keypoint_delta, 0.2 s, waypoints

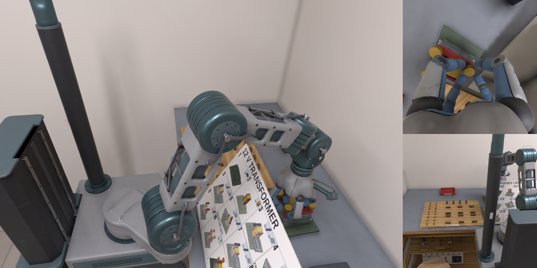R 281 661 515, 0 100 0, -100 0 4, 34, tips 0 -26 157, 27 0 158, 0 26 157, -26 0 157. Base. Camera 764, 1 60 80, 100 -2 0

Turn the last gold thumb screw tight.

R501500499477500502524500500t500512500i488500500m500488500r511500500 B500500500
